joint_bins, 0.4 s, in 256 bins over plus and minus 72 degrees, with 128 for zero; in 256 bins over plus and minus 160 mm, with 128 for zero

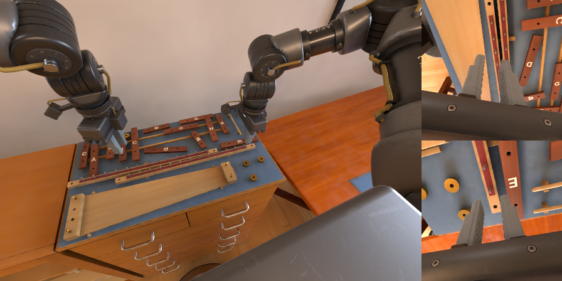R joints 113 42 -126 116 -65 7 -105, 472 -314 1035, 0 1 -100, 100 -9 0, 23. L joints 118 10 -111 101 -69 24 65, 501 76 1140, 1 0 -100, 90 -44 1, 20. Torso joints 830. Base. Camera 122 -30 1522, 60 -25 -76, -39 -92 0

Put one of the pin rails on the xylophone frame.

128 128 128 128 128 128 128 53 117 131 124 128 131 116 155 46 127 128 128 128
